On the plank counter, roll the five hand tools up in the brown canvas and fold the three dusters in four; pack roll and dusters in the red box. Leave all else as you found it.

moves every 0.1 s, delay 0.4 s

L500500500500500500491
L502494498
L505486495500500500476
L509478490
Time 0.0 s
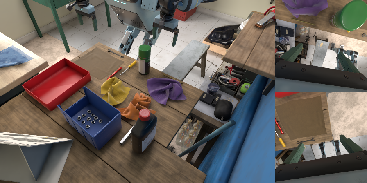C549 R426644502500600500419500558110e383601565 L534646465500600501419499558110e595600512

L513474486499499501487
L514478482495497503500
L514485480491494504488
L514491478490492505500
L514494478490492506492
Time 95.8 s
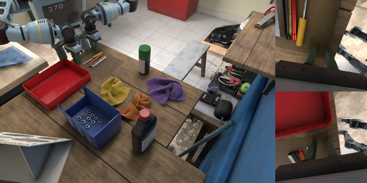C549 R403688475500600501420500561029e334616446 L426688507500600500420500560028e487629555

R500502500 L500502500501500500500
R500503500 L500503500
R500503500 L500503500
R500503500 L500503500
R500504500500500500497
R501504499500500500495 L500503500500500500496
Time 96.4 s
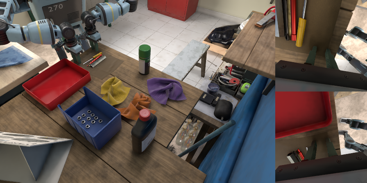C549 R403689475500600500420500560029e334616446 L426689507500600500420500560028e487629554

L501503500
R502503498500500500495 L502503499500500500496
R502503497 L503503498
R502503497500500500496 L503503498500500500495
R502503498 L503503498
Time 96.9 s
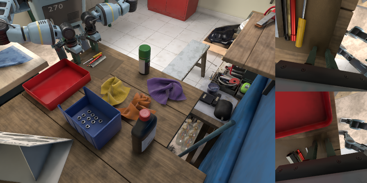C549 R403689475500600500420500560024e334617446 L426689507500600500420500560024e487629554

R502503498500500500496 L503503498500500500496
R503503498 L503503498
R503503498500500500497 L503503499500500500497
R502503498 L503503498
R502503498500500500497 L503503498500500500497
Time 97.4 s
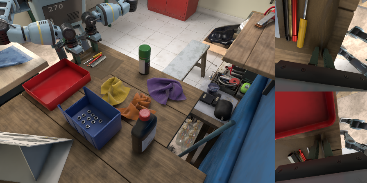C549 R404689475500600501420499561015e335617446 L427689507500600501421499561016e487629555

R502503498 L503503498
R502503498 L504503498
R502503498
R502503498 L503503499
hold
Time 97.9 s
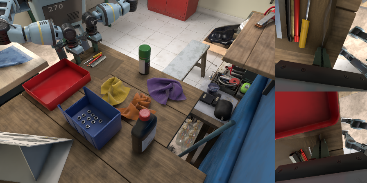C549 R405689474500600501420499561002e335617446 L428689506500600500421499561002e488629555

hold
hold
hold
hold
R501500499 L502499499
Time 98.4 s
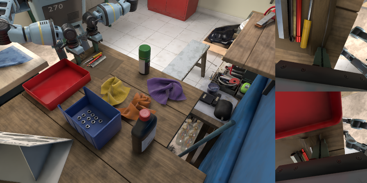C549 R406689473500600501420499561002e336617447 L429689505500600500421499561002e488629555

R502496498499500499500 L503496498500499500500
R503492498 L504492497
R503489498 L505489497
R504489498501500501500 L506489496
R506489496501500502500 L506490496501500501500
R506490495502500502500 L506490496502500502500
R506491495502500502500 L506490495502500503500
R507492495502500503500 L507492494502500503500
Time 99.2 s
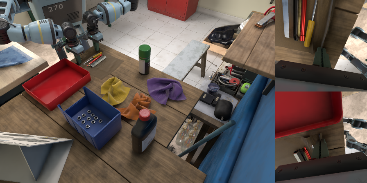C549 R407686472501600500420501561002e336615446 L430686504500600500420499560002e489627555

R508493495502500504500 L507493494503500504500
R508494494503500505500 L508494494503500505500
R508495494504500505500 L508495494503500505500
R508495494504500505500 L509496494504500505500
R509496494504500505500 L509496494504500505500
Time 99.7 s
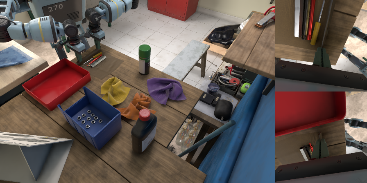C549 R410681470497600503421496561002e339613447 L434681502496600503420495560002e490625556

R509498493504500506500 L508498494504500505500
R508500494504500506500 L508500494504500506500
R507501494504500506500 L508501494505500506500
R507502494504500506500 L508502494505500506500
R507502495504500505500 L506502495504500505500
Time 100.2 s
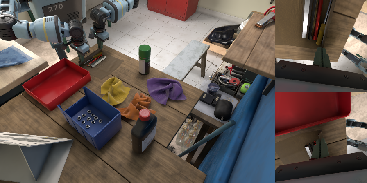C549 R415678467487599510422484560002e346612449 L438678498487599510421483559002e490624556

R506502496504500504500 L506502496503500504500
R505501497503500503500 L505501497502500503500
R503501498502500502500 L503501498502500503500
hold
L501500499
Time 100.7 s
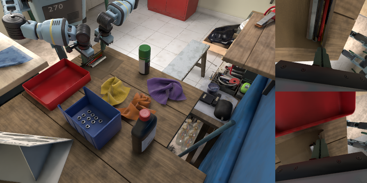C549 R419679463477596517424471558002e355614453 L442678495476595518424470557002e489625555

hold
L500500500
hold
R501500499500500501500
R502500499501500502500 L502500499501500501500
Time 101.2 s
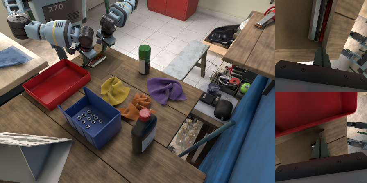C549 R420679462474594521425467557002e359614455 L444679494472594521425466556002e488626555

R503500498502500503500 L503500497502500502500
R504500497503499504500 L504500496503500504500
R505500496503499505500 L505500496503500504500
R506501496503500505500 L506501496503500504500
R506501496503500505500 L505502496503500505500
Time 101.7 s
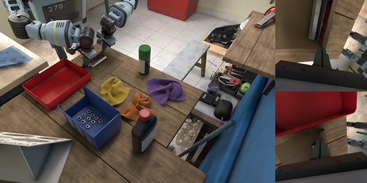C549 R421679462472594521426465557002e360614455 L444679494472593521425464556002e488626554

R505502496503500505500 L505503496503500505500
R505503496503500505500 L505503496503500504500
R505504497503500504500 L505503496503500504500
R504503497503500503500 L504503497503500503500
R503502498502500502500 L503502498502500502500
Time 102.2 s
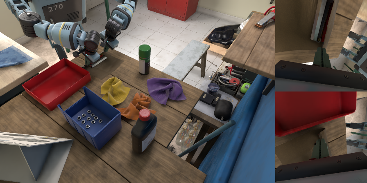C549 R423679460464589527429455554002e368616461 L447679492464589527429455554002e486627552

R502501499501500502500 L502501498501500502500
R501501499 L501501499
hold
hold
hold
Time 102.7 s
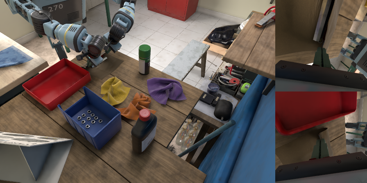C549 R426681458458585531432448552002e378618470 L449680490459586531431448551002e484628549

R500499500499500498500 L501498500499500498500
R500497499497500496500 L501497499498500496500e504492501
R500495498496500495500 L501495499497500495500
R501494499496500494500 L501494499496500494500
R501494499496500494500 L502493499495500494500
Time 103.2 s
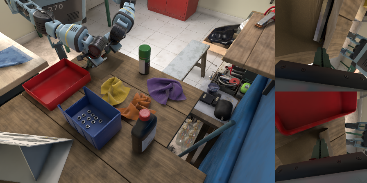C549 R426681458458585531432448552002e380619472 L449681490458585531432448552002e484628549

R501494499495500494500 L502493498495500494500
R501493499495500493500 L502493498495501494500
R502493499496500493500 L502494499495501494500
R502494499496501493500 L503494498495500493500
R502494499495501494500 L503493498495499493500
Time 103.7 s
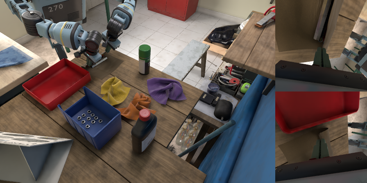C549 R426678458467591524427459555002e371615463 L450678489467591525427459555002e486625551

R502493498495500494500 L502493498495500494500
R502493498496500494500 L502494498496500494500
R502494498496500494500 L502494498496500494500
R502495498496500494500e490492494 L502495499496500495500
R502496499497500496500 L502496499497500496500
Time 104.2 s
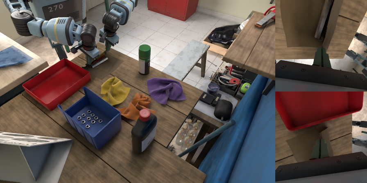C549 R427675457478596516423473558002e364612457 L451674488479596516423474558002e488621552

R501497499498500498500
L501499499499500499500
hold
L500499500
hold
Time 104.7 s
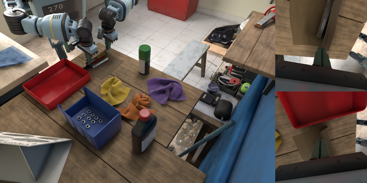C549 R428672456487599509421484560002e359608454 L452671488488599509421485560002e490619553

L500500500
R501501500 L502501499
R503502499 L504502497
R504503498 L506504496
R504504497500500499500 L507505495
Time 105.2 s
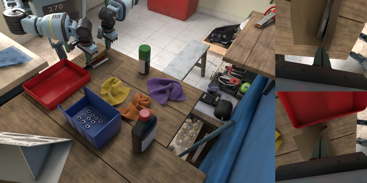C549 R428672456488599509421485560002e358608454 L452671488488599509421485560002e490618554

R504504497 L507505494
R504504497 L507504494
R505505496 L507505495
R505506496 L507506495
R506507496499500499500 L506507495500500499500
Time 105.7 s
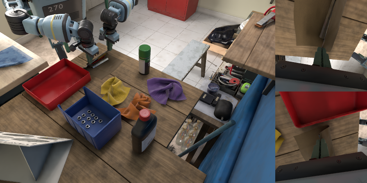C549 R430673455489599509421485560002e360609455 L455673486488599509421485560002e489619553

R506507496 L506507496
R506508496499500499500 L506508496499500499500
R506508496499500499500 L506508496499500498500
R505509496499500498500 L505509496499500498500
R504509497499500498500 L504509496
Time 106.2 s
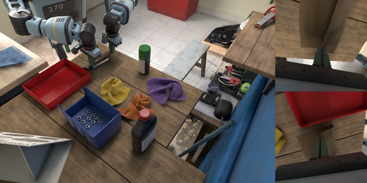C549 R432676453489599508421486560002e362610456 L458676483489599509421486560002e488620552

R503510497499500498500 L503510497498500499500
R503510498499500498500 L502510498498500498500
R502510499498500498500 L502510500498500498500
R500510500498500498500 L501510500498500498500e501500501
R499509501499500498500 L500509501499500498500
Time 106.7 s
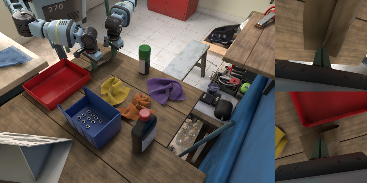C549 R435681451492599507421489560002e364613458 L461681481491599508421488560002e487622551

R498507501499500498500 L498507501499500498500
R498505501 L498505501499500498500
R499504501499500499500 L499503501
L500502500
L500501500
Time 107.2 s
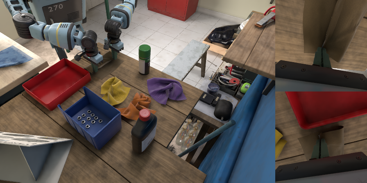C549 R435686451495600504420494560002e363615457 L462686481495600505421493560002e487623552

hold
hold
hold
hold
hold
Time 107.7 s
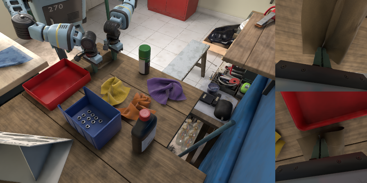C549 R435687451496600503420495560002e362616457 L461687481496600504421495561002e487624552

R499501500 L499501501499500499500
R498501500499500499500 L498501502498500499500
R497501501498500498500 L498501502498500498500
R496501501498500498500 L498501502498500498500
R496501501498500498500 L496501503498500498500
R496501502 L496502503
R496501502 L496501503499500499500
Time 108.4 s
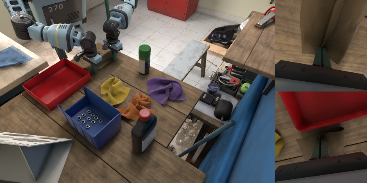C549 R434688452497600502420496560002e361616456 L461687481497600502420497561002e488624553

R496501503 L496501503
R496500503 L496500504
R496500503 L497500503
R496500502 L497500503
R496500502 L497501503
